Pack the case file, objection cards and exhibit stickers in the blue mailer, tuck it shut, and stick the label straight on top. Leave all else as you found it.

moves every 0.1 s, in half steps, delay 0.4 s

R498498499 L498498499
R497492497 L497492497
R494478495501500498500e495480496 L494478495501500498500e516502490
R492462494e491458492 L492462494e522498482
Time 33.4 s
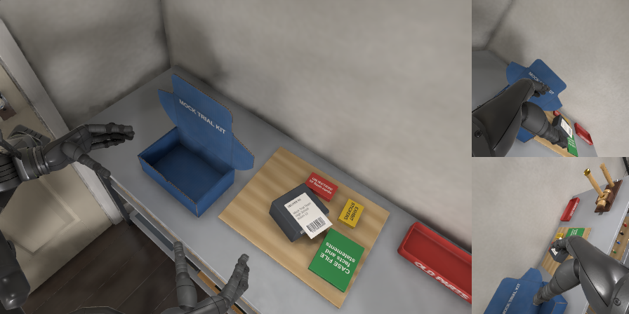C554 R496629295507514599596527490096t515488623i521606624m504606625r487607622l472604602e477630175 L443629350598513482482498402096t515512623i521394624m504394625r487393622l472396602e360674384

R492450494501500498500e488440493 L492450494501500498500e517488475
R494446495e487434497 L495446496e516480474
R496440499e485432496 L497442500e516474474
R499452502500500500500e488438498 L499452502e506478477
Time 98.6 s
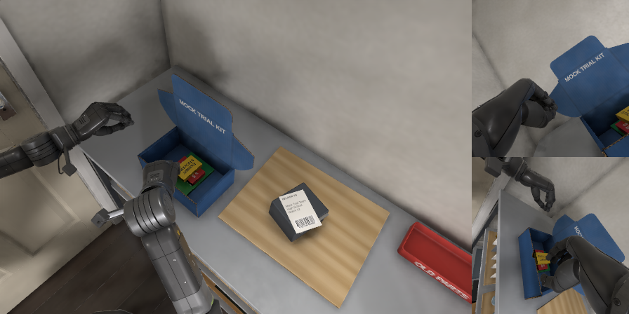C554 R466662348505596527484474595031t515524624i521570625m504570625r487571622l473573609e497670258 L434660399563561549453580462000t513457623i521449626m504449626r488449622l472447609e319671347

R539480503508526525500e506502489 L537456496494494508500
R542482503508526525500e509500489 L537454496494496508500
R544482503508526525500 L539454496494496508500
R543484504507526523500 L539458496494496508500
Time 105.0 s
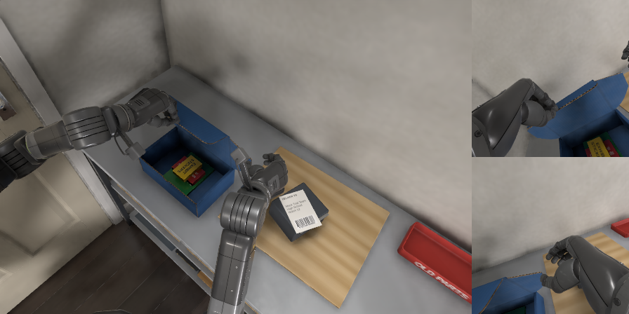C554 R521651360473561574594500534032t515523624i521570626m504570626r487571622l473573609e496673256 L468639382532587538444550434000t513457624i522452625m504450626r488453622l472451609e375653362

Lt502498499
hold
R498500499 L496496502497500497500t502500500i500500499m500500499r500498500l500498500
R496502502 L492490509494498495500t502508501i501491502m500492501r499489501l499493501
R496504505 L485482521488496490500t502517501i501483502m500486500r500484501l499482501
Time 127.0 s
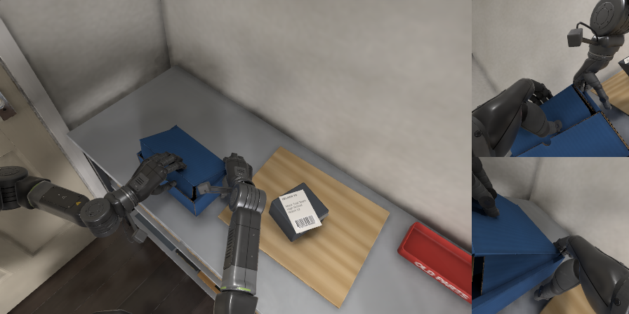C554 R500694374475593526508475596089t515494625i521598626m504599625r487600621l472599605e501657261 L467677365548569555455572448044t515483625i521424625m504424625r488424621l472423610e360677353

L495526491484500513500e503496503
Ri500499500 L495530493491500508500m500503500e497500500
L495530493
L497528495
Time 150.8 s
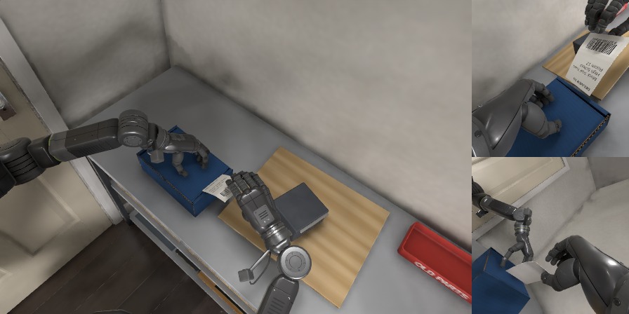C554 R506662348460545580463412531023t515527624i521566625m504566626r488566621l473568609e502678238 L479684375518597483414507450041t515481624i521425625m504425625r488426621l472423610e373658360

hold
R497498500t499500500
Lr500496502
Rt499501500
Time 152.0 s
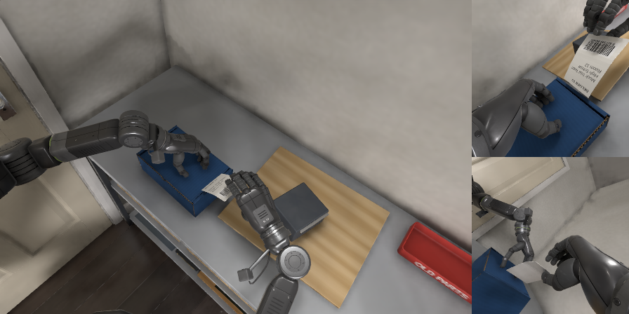C554 R506662348460545580463412531022t514528624i521566625m504566626r488566621l473568609e502678238 L479684375518597483414507450041t515481624i521425625m504425625r488425622l472423610e373658360

Rt500504500i500494500m500494500r500496500l500495500 L455458523518484494500r500504499
Rt500504500i500494500m500494500r500496500l500494500 L442466527522480492500
Rt500504500i500494500m500494500r500496500l500494500 L439474530525478492500
Rt500505500i500494500m500495500r500495500l500494500 L441480532526476493500
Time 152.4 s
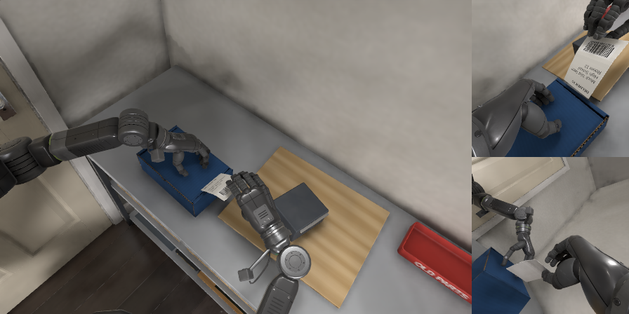C554 R506662348460545580463412531011t515533624i521560626m504559626r487562621l473563609e502678238 L477679376519597486415509448041t515481624i521425625m504425625r488420623l472423610e371657361

R497496500t500505500r500495500 L442480530526476493500r500501500
R488490508r500495500 L445480527526478493500e450498501
R476484519t500504498i500496498m500498498r500492500l500495500 L447482527523478493500
R458482538t500508497i500494498m500497498 L458488520517484495500
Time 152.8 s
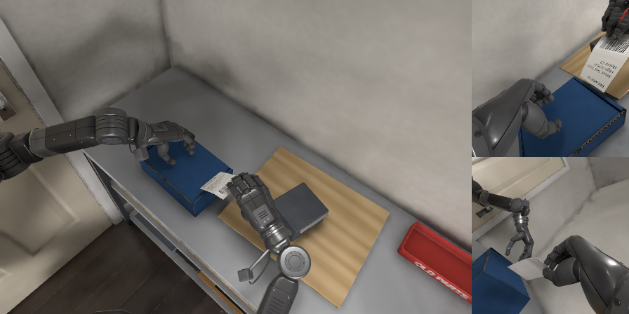C554 R506662348460545580463412531000t515538625i521553626m504552626r487557621l473555610e502678238 L465673384525597507425524438041t515481624i521425625m504425625r488423622l472423610e359657363

R443484554t501512495i500493497m500496497 L471492513513490497500
R434490565m500496498e478498549 L487494507
R430498570i499493497e474496554
R433500569502502501500e470496556 L500498497500498500500
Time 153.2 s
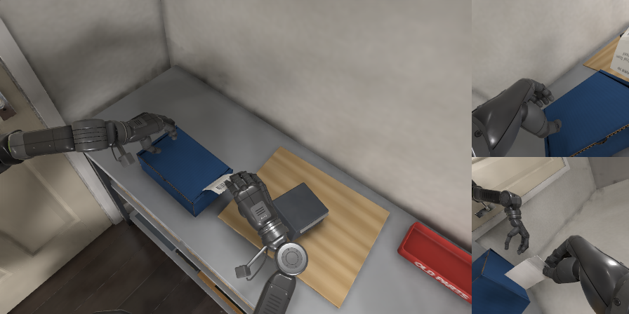C554 R503660351460545580463412531000t515539625i521552626m504552626r487550622l472551610e501677241 L455670390527593526436537433041t515481624i521425625m504425625r488424622l472423610e349657363

R440500562 L500498497
R452498546
R468498530
R484500513500500500500
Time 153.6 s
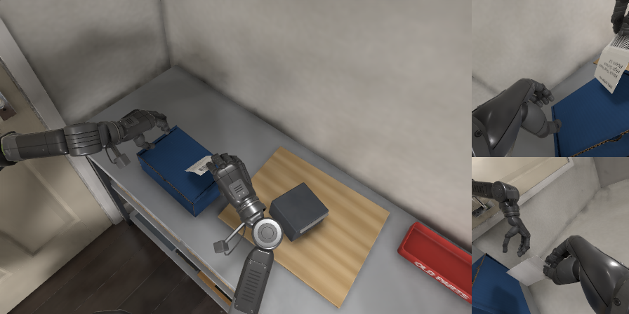C554 R489659366460545579463412531000t516540624i521551626m504551625r487547621l473549610e496677252 L452669392527591530439541432041t515481624i521425625m504425625r488424622l472423610e348658363

hold
hold
hold
hold
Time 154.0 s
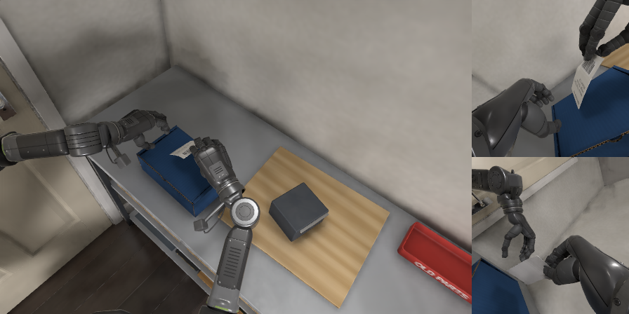C554 R480660375460545580464412531000t515540624i521551626m504551625r487547621l473549610e491676259 L452669392527591530439541432041t515481624i521425625m504425625r488424622l472423610e348658363

hold
R501496496
hold
hold
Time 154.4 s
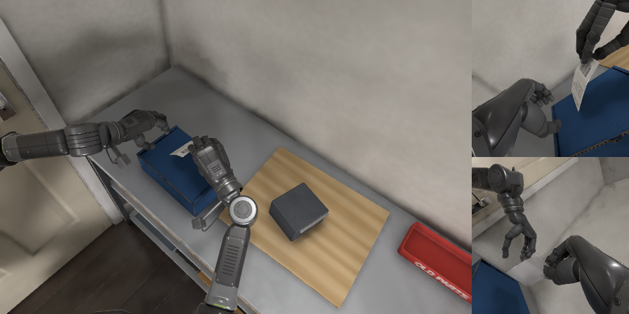C554 R480660375460545580464412531000t515540624i521551626m504551625r487547621l473549610e491676259 L452669392527591530439541432041t515481624i521425625m504425625r488424622l472423610e348658363

hold
R496504505499494502500
R490512510497490503500
R482520516496488502500
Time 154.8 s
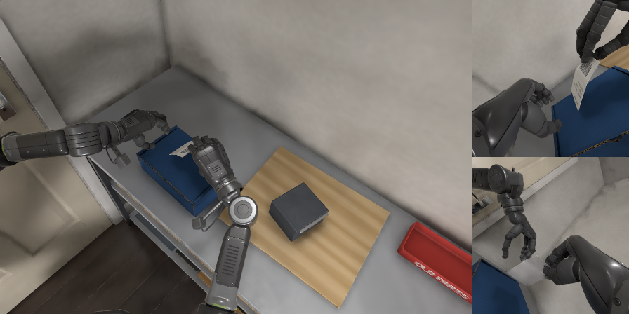C554 R480659375460545580464412531000t515540624i521551626m504551625r487547621l473549610e491676258 L452669392527591530439541432041t515481624i521425625m504425625r488424622l472423610e348658363

R479526519496488502500
R483528515
R489528507499498502500
R501530496497500497500
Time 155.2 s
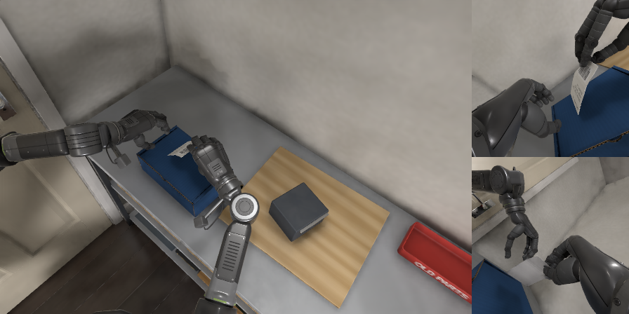C554 R478662377454546576463412531000t515540624i521551626m504551625r487547621l473549610e489674263 L452669392527591530439541432041t515481624i521425625m504425625r488424622l472423610e348658363

R510526488495500496500
R514526486497500495500
R513524487495500493500
R510524488494500492500
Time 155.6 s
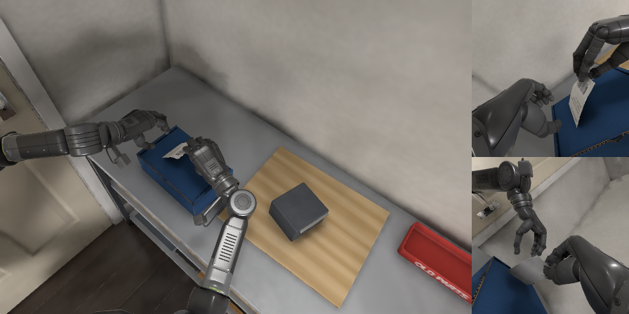C554 R476670379452548574462413531000t515540624i521551626m504551625r487547621l473549610e486674266 L452669392527591530439541432041t515481624i521425625m504425625r488424622l472423610e348658363

R508524491492500491500
R502518494489500488500e517486495
R498510499485500483500
R497504500481500479500
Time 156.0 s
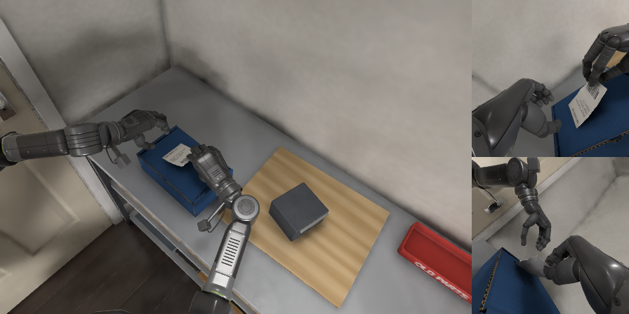C554 R478675377454552572458416534000t515540624i521551626m504551625r487547621l473549610e488674264 L452669392527591530439541432041t515481624i521425625m504425625r488424622l472423610e348658363

R494504501479500478500
R496500502484500482500
R497502500489500486500
Ri499492497m501495498r501498499
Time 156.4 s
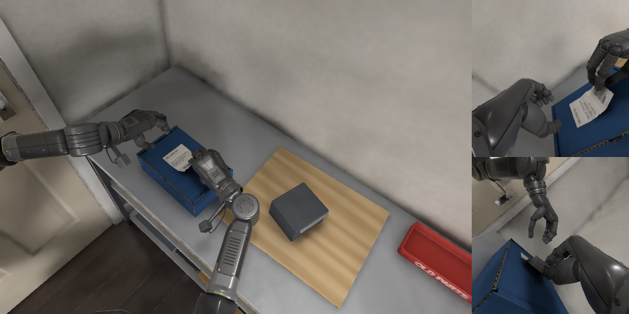C554 R478679377461565566449425543000t515540624i521551625m504551625r487547621l473549610e491671263 L452669392527591530439541432041t515481624i521425625m504425625r488424622l472423610e348658363

R498502499
hold
hold
L504500498496504502500
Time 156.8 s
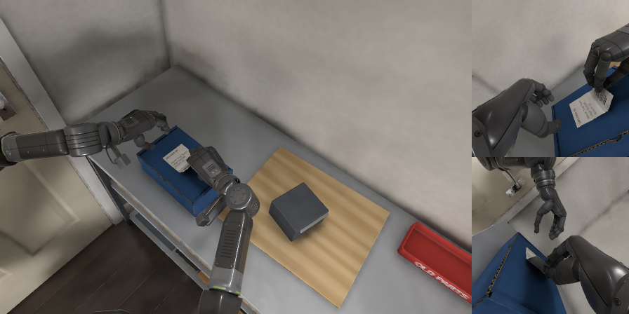C554 R478680377468574560442435549000t515541624i521551626m504551625r487548622l473549610e494666264 L452669391527591530439541432041t515481624i521425625m504425625r488424622l472423610e348658363

R498502499 L508504496492510504500
R498504499 L515510497486514504500
Rm500497499 L520514498479518506500
R498504499 L523516498474522507500
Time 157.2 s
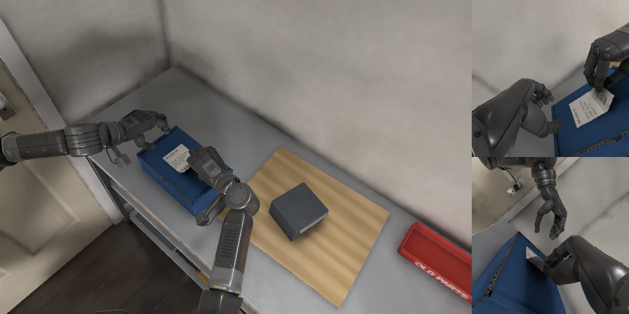C554 R478680377468574560442435549000t515540624i521551626m505551625r488547621l473549610e494666264 L453670391527592529438539432041t515481624i521425625m504425625r488424622l472423610e348658363

L524516496474524507500
L524518496474524507500
L524520499474524507500
L524520499477522507500
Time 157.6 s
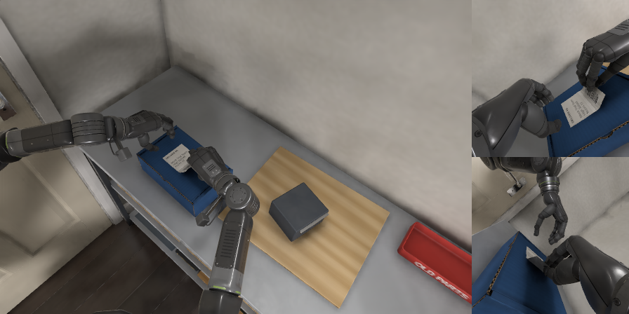C554 R478680377468574560442435549000t516540624i521551626m504551626r488547621l473549610e494667264 L457674390525596509426525437041t515481624i521425625m504425625r488424622l472423610e351656364

L521520496481518505500
L514522496487512503500
L507524495494506501500
L506522492
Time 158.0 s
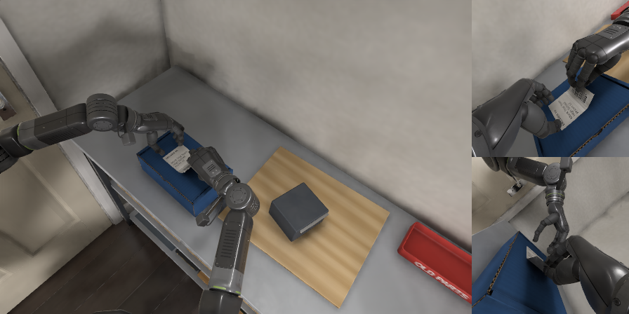C554 R478680377468574560442435549000t516540624i521551626m504551626r488547621l473549610e494667264 L462679389519597487416510447041t515481624i521425625m504425625r488424622l472423610e358655364

L509516489500500500500
L514508486
L518506481
Ri500494498 L519504480e513496500
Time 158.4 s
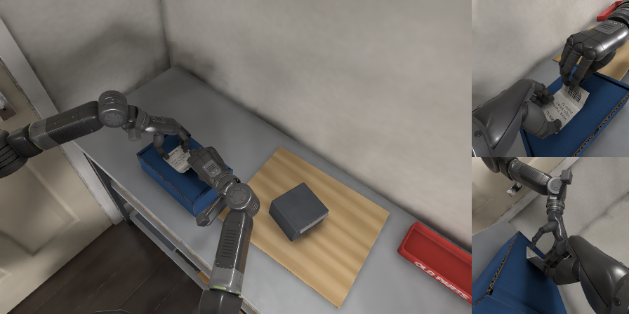C554 R478680377468574560442435549000t516540624i521551626m504551626r488547621l473549610e494667264 L464683388518597482413507451041t515481624i521425625m504425625r488425622l472423610e361656363

L516504480r500498501
hold
L503504493r500497501
hold
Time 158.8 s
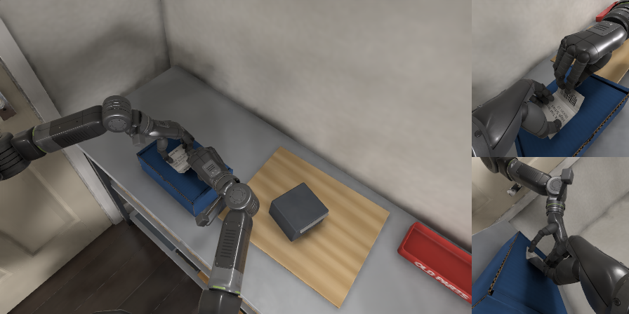C554 R478680377468574560442435549000t516540624i521551626m504551626r487548622l473549610e493667264 L467684385518597483413508450041t515481624i521425625m504425625r488426621l472423610e363656363

Lm499500500
Rt500508497i499495498 Lr500496501
Rt500503499i500498499m500499499r500499500 Lm499500501
Rt500499500i500501500m500501500r500501500l500501500
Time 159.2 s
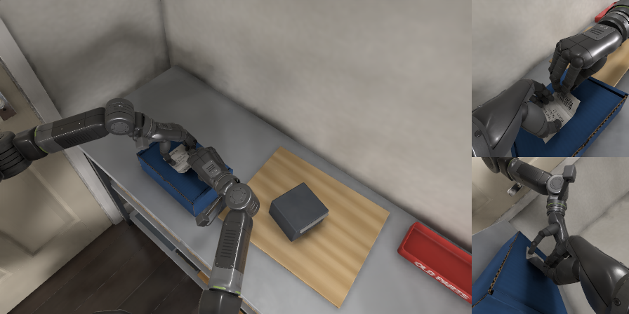C554 R478680377468574560442435549000t516540624i521551626m504551626r487548622l473549610e494667264 L468684384518597483413508450041t515481624i521425625m504425625r488426621l472423610e364656363

R498500499t500499500i500502500m500502500r500502500l500502500
Rt500498500i500503500m500503500r500502500l500503500
Rt500498500i500503500m500503500r500502500l500503500 Lr499497500
Rt500494500i500507500m500507500r500507500l499507500 Lm501499500
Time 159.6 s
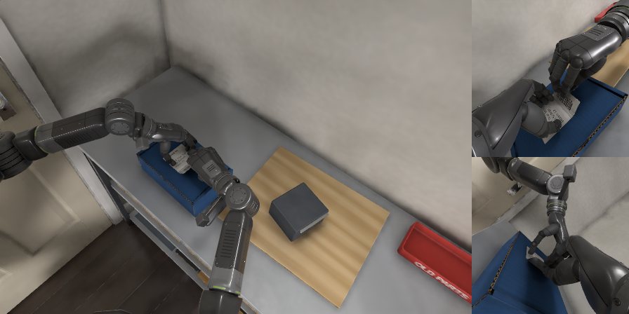C554 R478680377468574559442435549000t516539624i521551625m504551625r487548622l473549610e493667264 L468683384518597483413508451041t515481624i521425625m504425625r488424622l472423610e364656363

Rt500489500i500510500m500510500r500514501l499512500
Rt499489500r500512500l500510500
Rt499491500
Rt499494500l500504500 Lm500499501
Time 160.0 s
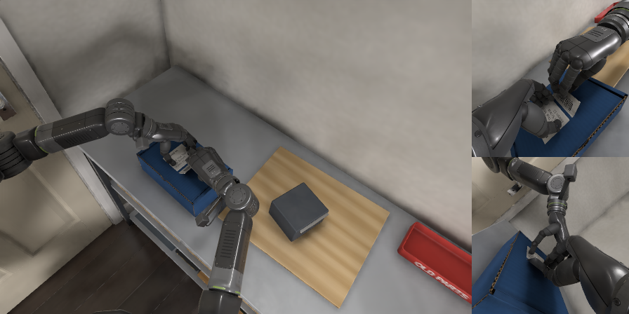C554 R478681377468574559442435549007t516534624i521556625m504557625r487554622l473555609e493667264 L469684384518597483413508451041t515481624i521425625m504425625r487423621l472423610e364656363

hold
Rt499498500 Lr500499501
Rt499499500
Rt499500500
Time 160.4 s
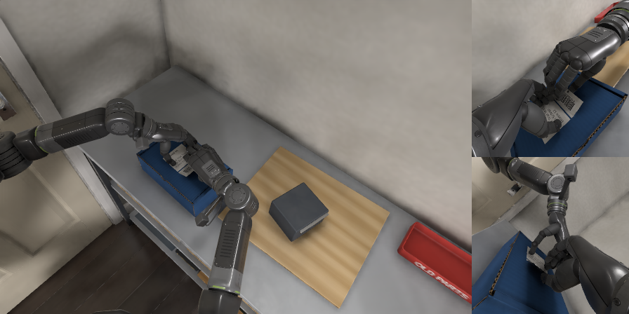C554 R477681377468574559442435549023t515525624i521563625m504563625r487564622l473564610e493667264 L468684384518597483413508451041t515481624i521425625m504425625r487423621l472423610e364656363

Rt499501500 Lr500500501
R506496492 Lm499498500
R509494489t500504500
R511496486t500505500
R514496486
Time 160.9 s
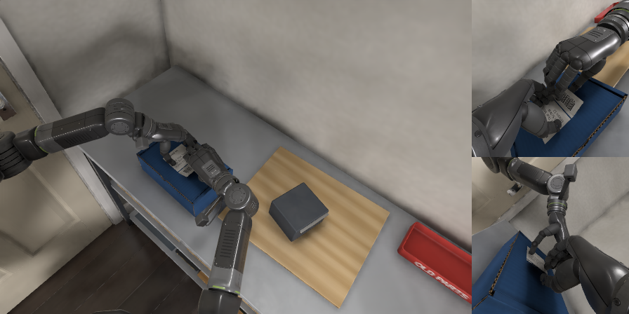C554 R478681377468574560442435549024t515524624i521563625m504563625r487564622l472565610e493667264 L468683384518597483413508451041t515481624i521425625m504425626r487423622l472423610e364656363

R515496484
R514494483 Lm500501500
R509496489 Lr499500500
hold
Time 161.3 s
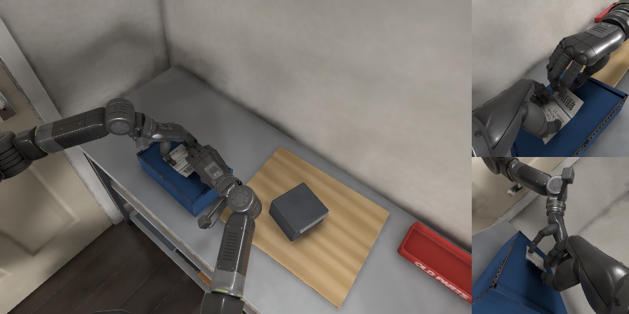C554 R481680375468574560442435549019t515529624i521563625m504563625r487564622l472565610e495667262 L469683384518597483413508451042t515481624i521425625m503423625r488424622l472423610e364656363

hold
hold
R500498497 Lm501501500r500501500
R501496496 L500506497
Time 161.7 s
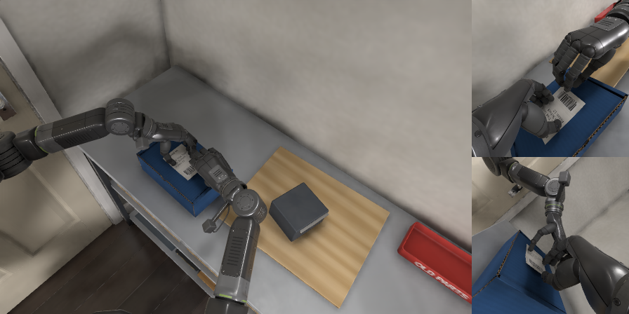C554 R482680373468574560442435549018t515530624i521563625m504563625r487564622l472565610e496668261 L469683384518597483413508451042t515481624i521425625m503424625r487424622l472423610e364656363

R509488489 L505506491
R518476481 L513504484
R533460465 L519504477r501500501
R546450453 L520504475m500499500
R555446442e541476456 L521504474
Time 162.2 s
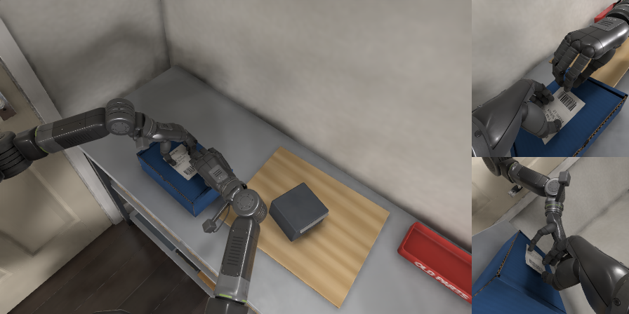C554 R483679373468574559442435549018t515530624i521563625m504563625r487564622l472565610e497667260 L469684384518597483413508451041t515481624i521425625m504425625r487424621l472423610e364656363

R556444437 L522504476r500498501
R553448438 L520504478
R549452442 L520506478r500497501
R538462456 L518506478
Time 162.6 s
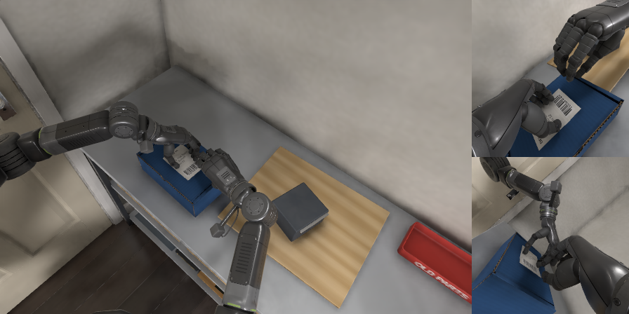C554 R492670364468574560442435549018t515530624i521563625m504563625r487564622l472565610e504664253 L473684380518597483413508450041t515481624i521425625m504425625r488426621l472423610e368656362

R524472471 L516506480r500497501
R510486485 L510506488m499500500r500497501
L502506494
hold
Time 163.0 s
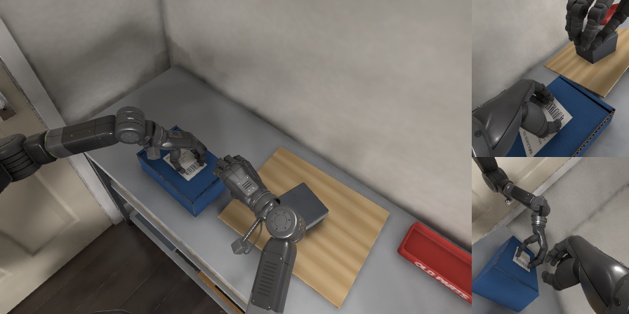C554 R502661353468574560442435549018t515530624i521563625m504563625r487564622l472565610e510661244 L477683377518597483413508450041t515481624i521425625m504425625r488425622l472423610e371657361

R500500500 Lr500496500
hold
Rt500497500i500503500m500504500r500503500l500504500 L498504496t500503501i500497500m500496501r500493500l501497499
Rt500491500i500509500m500509500r500509500l500509500 L498490496t500510501i500491500m501490501r500487500l501494500
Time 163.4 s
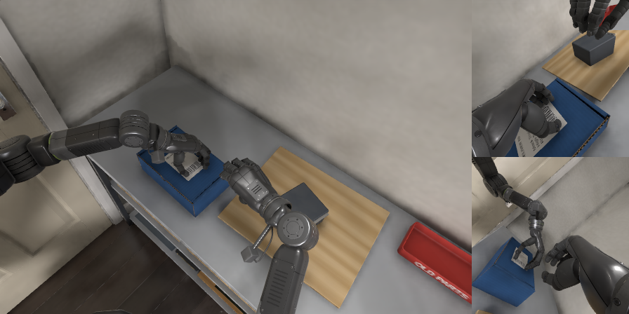C554 R504658350468574560442435549018t515530624i521563625m504563625r487564622l472565610e510660243 L479683375518597483413508450041t515481624i521425625m504425625r488425622l472423610e373657361

Rt500486500i500514500m500514500r500514500l500513500 L498474499t500518500i500486500m501482500r500484500l500486499
Rt500483500i500517500m500516500r500513500l500514500 L492450509505500497500t500519499i500483500m501480499r500483500l500484497
Rt500482500i500518500m500518500r500514500l500517499 L481436520512500492500t500518499i500484500m500483499r500487500l500485495
R497496497t500482500i500518500m500518500r500517500l500517497 L471434533520500488500t500516499i500484499m500485500r500487500l500488494
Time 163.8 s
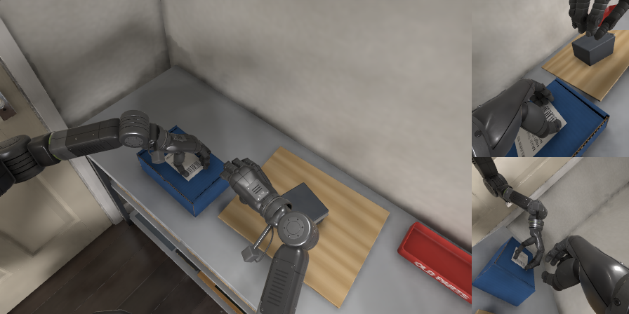C554 R504659350468574560442435549029t515525624i521569625m504569625r487569622l472571610e510660243 L479683375518597483413507451053t515487625i521420626m504419626r488415622l473418609e373656361

Rt500482500i500517500m500518500r500518499l500516495 L465438543525500485500i500489499r500493500
Rt500482499i500516499m500518500r500521499l500513494 L464444548527500483500t500505499r500494500
Rl500510495 L467450543524500483500i500498499l499495497
Ri500506499 L476462532517500488500
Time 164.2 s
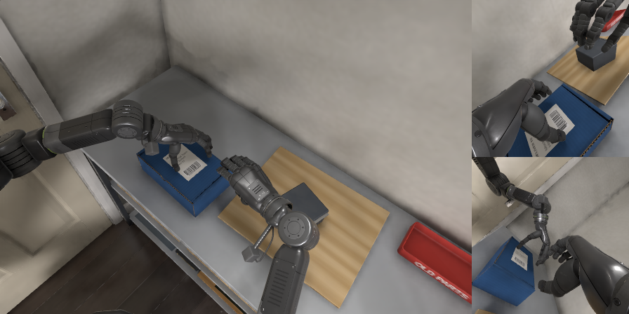C554 R504658350468574560442435549068t515506624i521589626m504589626r487586622l472591609e510660243 L476672379523597491414515452093t515507624i521400626m504399625r488399622l473403606e369653363

L485474521512500492500l499496498
L492486509507500495500i500497499
hold
L498498499
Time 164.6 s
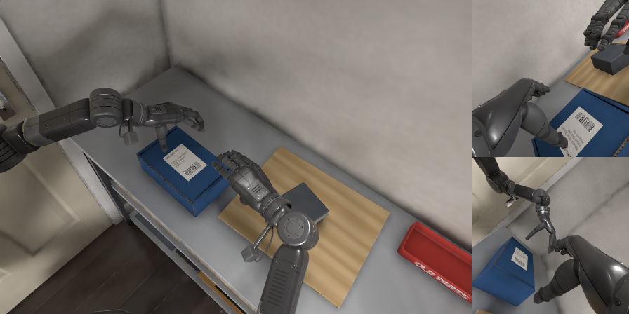C554 R504658350468574560442435549096t515488623i522605625m504606626r487606621l472604602e510660243 L470661389533594507417533456096t515512623i521397625m504394625r488393622l473399604e360651365

hold
hold
hold
hold
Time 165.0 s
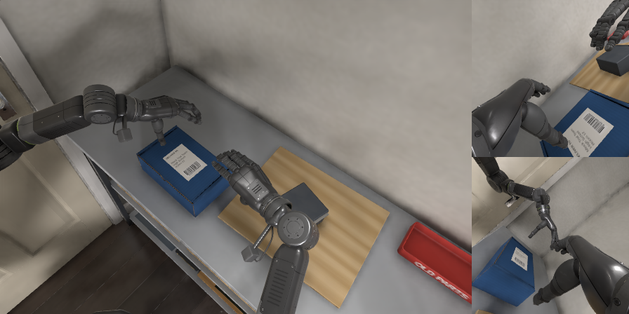C554 R504658350468574560442435549096t515488623i522604625m504606626r487607621l472605602e510660243 L469660391535593509417536457096t515512623i521396625m504394625r488393622l472396602e359651365

R498498499
hold
hold
R497498497
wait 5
R498498499
hold
